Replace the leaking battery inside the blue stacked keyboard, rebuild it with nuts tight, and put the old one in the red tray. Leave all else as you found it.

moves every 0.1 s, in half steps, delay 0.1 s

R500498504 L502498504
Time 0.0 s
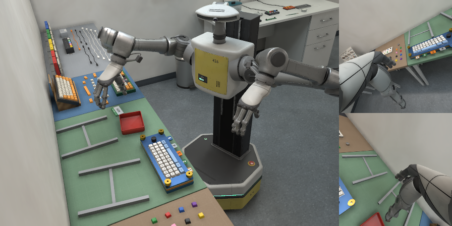C534 R431655508500600500429500430104t509490633i525612635m507613635r489613631e425632605 L555658460500600500571500570104t509510633i525388635m506387635r489387631e653644495

hold
Lr499511501
R501498502 Lr499545493
Li501500500r500563468
Lr501551444
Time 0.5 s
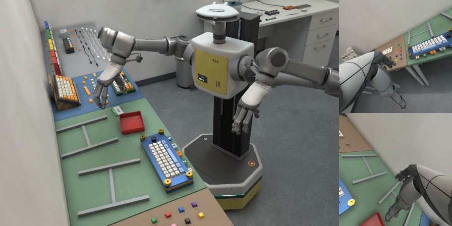C534 R431655508500600500429500430104t509490633i525612635m507613635r489613631e425632605 L556658460500600500571500570104t509510633i525388635m506387635r487420628e653645495

Lr502522451
Lr501504475
Lr500500492
Lr500500498
hold
Rr500489501
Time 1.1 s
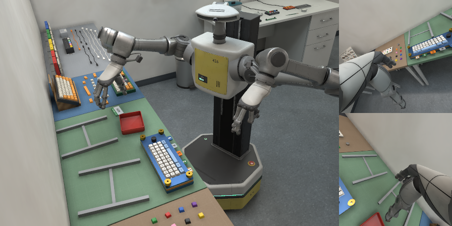C534 R431655508500600500429500430104t509490633i525612635m507613635r489613631e425632605 L556658460500600500571500570104t509510633i526388635m506387635r489457572e653645495

Rr499455493
Ri501500500r499437468
Rr500449443
Rr500478451
Rr501497475
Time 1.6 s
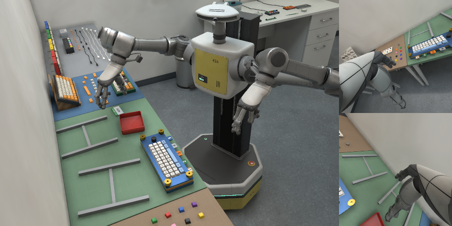C534 R431655508500600500429500430104t509490633i526612635m507613635r488547597e425632605 L556658460500600500571500570104t509510633i526388635m506387635r489457572e653645495

Rr501500493
Rt500502501i500499500r501500498 Lt500498501i500501500
R500490504t501506501i500496501m500496500 L499488503t501494501i500504501m500504500
R500476504t501509501i500493500m500493500 L499474503t501491501i500507501m500507500
R500472504t502510500i500491500m500490500 L500472504t502490500i500510500m500510500
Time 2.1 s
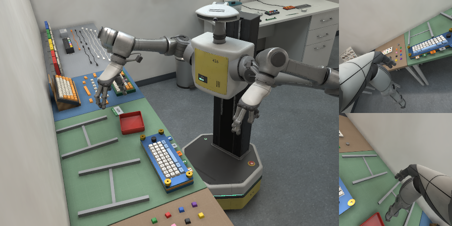C534 R431654508500600500429500430103t509492634i526610635m507612635r489543572e425631605 L555657460500600500571500570103t509508634i526390635m506388635r489457572e653644495

R502484504i500490500m500490500 Li500510500m500510500
Ri500490500m500489500 Li500509499m500511500
Rt500502499i500490500m500489500 Lt500498499i500509500m500511500
Rt501506500i500490500m500489500 Lt501494500i500510500m500511500
Rt501509500i500490500m500490500 Lt501491500i500511500m500510500
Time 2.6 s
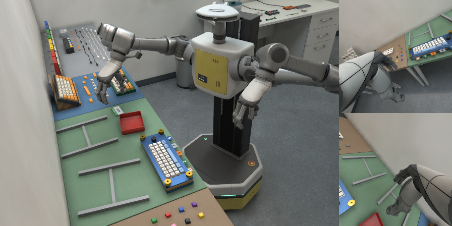C534 R431651508500600500429500430075t511503634i526594636m506595635r489543571e425629605 L555654460500600500571500570076t511497634i526406635m506405635r489457572e652641495

Rt502510500i500489500m500490500 Lt502490500i500511500m500510500
R501496506t502510500i500489500m500490500 L502496506t502490500i500511500m500511500
Rt502511500i500495500m500495500 Lt502489500i500505500m500505500
Rt502510500i500496500m500495500 L501496506t502490500i500504500m500504500
Rt500508499i499494499m500495499r500500499 Lt500492499i499506499m500505499r500500499
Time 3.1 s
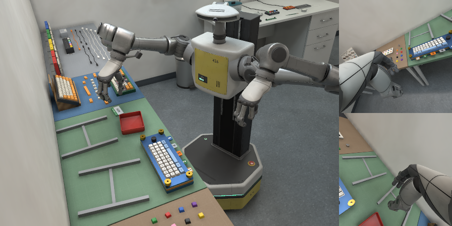C534 R431651509500600500429500430045t513518634i526578636m506579635r489543571e425629605 L556654460500600500571500570044t513482634i526422636m506421635r489457572e652642495

Rt500499500i500499500m500499500r500501500 Lt500501500i500501500m500501500r501500500
Rt500499500m501500500r500500501 Lt500501500i500499500m501500500r501500500
R500494504t500504500i500499500m500498500r500500501 L502494504t500496500i500501500m500502500r500499500
R500488504t502520496i499491498m500491497r500500497e501492497 L502486504t502480496i499509498m500510497r499500497e500486500
R499480503t500501500i500501500m500501500r500500499e501484497 L502478504t500499500i500499500m500499500r499500500e500476500
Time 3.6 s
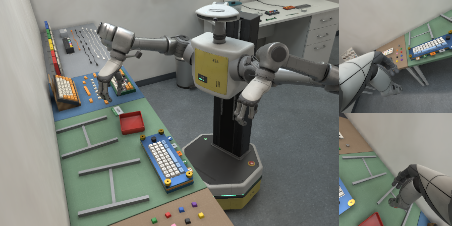C534 R431650509500600500429500430033t514525634i525574635m507575635r489544572e425629605 L556653461500600500571500570033t514475634i525425635m507425635r490456571e652641495

R501472502t499495501m500504501e500474496 L501470502t499505501m500496501e501466502
R502464504e500468496 L499464503r500500502e501460502
R502456504r500500501e501460497 L499456503e498452501
R500450504e503456497 L500450504e499448503
R499446503e505454496 L502446504e499444503
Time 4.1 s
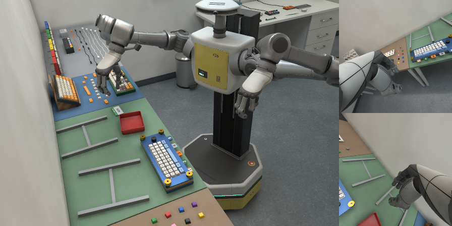C534 R431642509500600500429500430035t514525634i525576635m507577635r489544571e425622605 L555644461500600500571500570035t514475634i525423635m507424635r489457572e652634495

R499448503e503456497 L502448504e499446503
R501452502e501458497 L502452504e499450503
R500456504e501460497 L502456504e500454500
R500456504e501460497 L500456504e500452500
R500454504e501458497 L500454504e498450501
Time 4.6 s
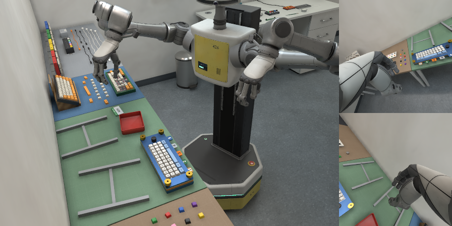C534 R431629509500600500429500430036t514525634i525576635m507577635r489544571e426610605 L556632461500600500571500570035t514475634i525423635m507424635r489457572e652622495

R502458504e501460497 L500456504e499452503
R502458504e501462497 L502458504e501454502
R499456503e500460496 L502456504e500452500
R499452503e500456496 L501452502e498448501
R500450504e501454497 L499450503e498446501
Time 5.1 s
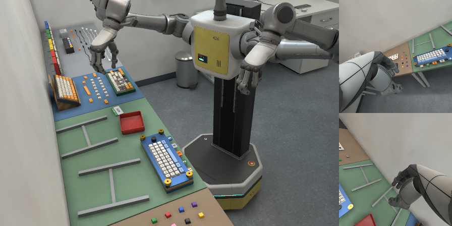C534 R431618508500600500429500430036t514525634i525576635m507577635r489544571e426599605 L556621461500600500571500570035t514475634i525423635m507424635r489457572e652611495

R502452504e501456497 L500452504e498448501
R502452504e501456497 L501452506e499450503
R501454502e500458496 L502454504e501450502
R499452503e501456497 L502452504e499448503
R500456504e501458497 L502454504e498450501
